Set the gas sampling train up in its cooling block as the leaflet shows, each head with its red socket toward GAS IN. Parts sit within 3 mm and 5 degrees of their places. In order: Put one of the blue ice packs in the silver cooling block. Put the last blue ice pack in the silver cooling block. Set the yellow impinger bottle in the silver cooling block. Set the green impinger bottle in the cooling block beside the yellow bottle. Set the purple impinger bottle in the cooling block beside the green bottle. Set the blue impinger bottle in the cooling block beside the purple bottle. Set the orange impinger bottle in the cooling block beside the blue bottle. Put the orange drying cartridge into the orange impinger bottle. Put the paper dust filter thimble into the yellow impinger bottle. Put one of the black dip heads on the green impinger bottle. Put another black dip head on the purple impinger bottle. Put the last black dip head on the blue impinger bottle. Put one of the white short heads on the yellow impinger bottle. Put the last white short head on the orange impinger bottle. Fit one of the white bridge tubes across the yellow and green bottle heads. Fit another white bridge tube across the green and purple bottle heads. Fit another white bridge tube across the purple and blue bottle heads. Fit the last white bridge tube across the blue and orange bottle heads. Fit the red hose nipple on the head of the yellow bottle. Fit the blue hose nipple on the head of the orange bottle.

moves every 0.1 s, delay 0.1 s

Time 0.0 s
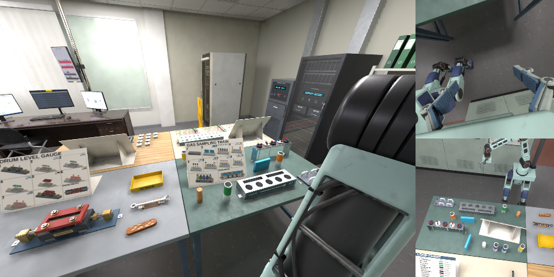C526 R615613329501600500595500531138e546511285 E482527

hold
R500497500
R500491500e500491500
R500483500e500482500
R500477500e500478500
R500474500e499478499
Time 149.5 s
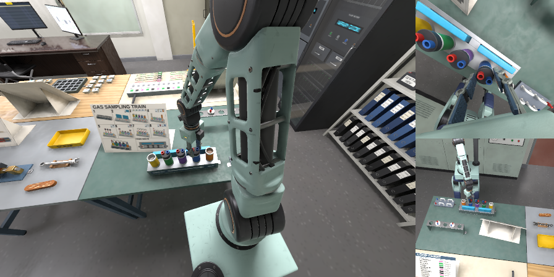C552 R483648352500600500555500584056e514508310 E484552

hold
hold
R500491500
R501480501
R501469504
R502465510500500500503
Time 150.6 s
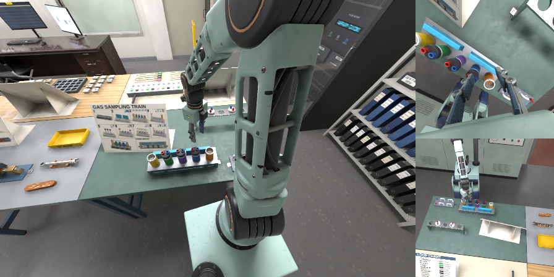C552 R488632370500600499555501584059e518508311 E484552

R514499550501500500500
R514500550
R514499550
R514499550
R514499549
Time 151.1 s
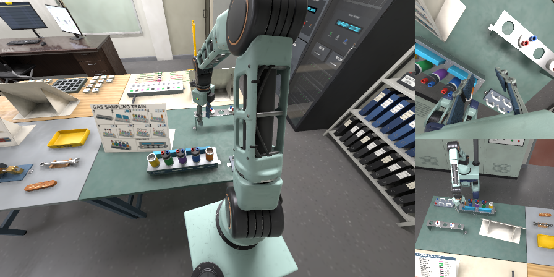C552 R495631398500600499555501584059e520519328 E484552

R514499550
R514499550502499501500
R513503546
R511507540501500500500
R506513527
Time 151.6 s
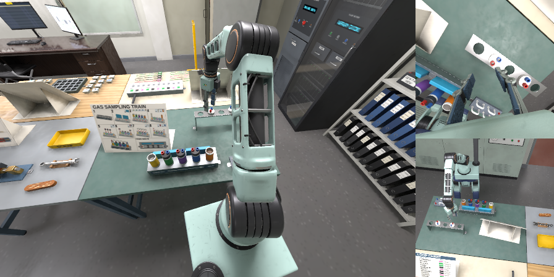C552 R503632426500600499554501584059e522536345 E484552

R502516513
R501510503
R500503500
hold
hold
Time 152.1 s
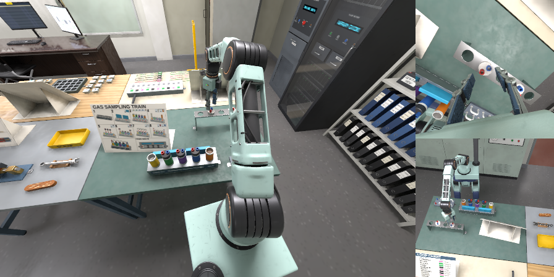C552 R504636430500600500554500584060e521540348 E484552

hold
R499508502
R499516503
R500522502
R500523501
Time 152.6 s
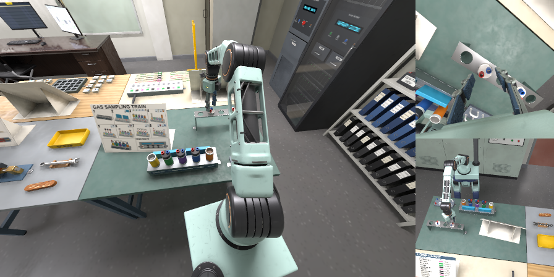C552 R504642430500600500554500584059e521543349 E484552

R500521500
R500515500
R500507500
hold
hold
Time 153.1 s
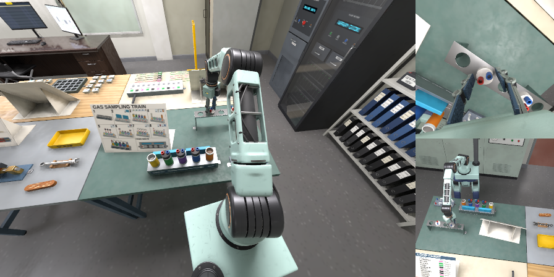C552 R504649431500600500554500584060e521546351 E484552

R500500500500500500470
hold
hold
hold
hold
hold
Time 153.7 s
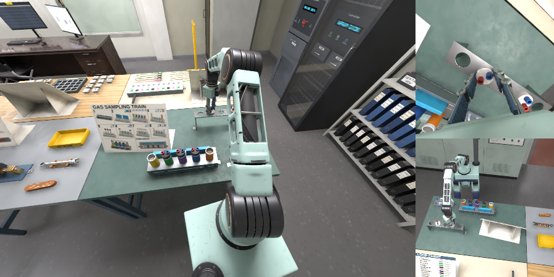C552 R504649430500600500554500584045e521546351 E484552

hold
hold
R500492500
R500483500500501500500
R497473497501503500500
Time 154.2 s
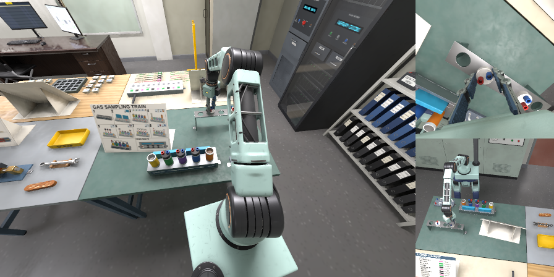C552 R504646430500600500555500584044e521545350 E484552

R492469492500504500500
R482477480499507500500
R472489469499510500500
R467496462500511499500
R466497461500513499500
